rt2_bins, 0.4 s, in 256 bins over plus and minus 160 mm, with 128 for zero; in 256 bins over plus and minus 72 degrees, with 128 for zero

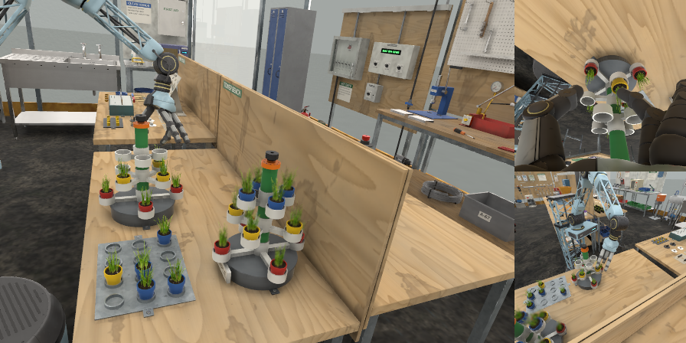R 641 -239 1004, -25 -11 -96, 38 -92 0, 59, tips 0 -42 176, 30 125 157, 0 40 178, -30 125 157. Camera -15 -1368 1408, 69 62 -37, 69 -72 10

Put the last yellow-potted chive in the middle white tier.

0 66 176 149 129 128 114 154 128 128 128 128 128 128 128 128 128 128 128 128
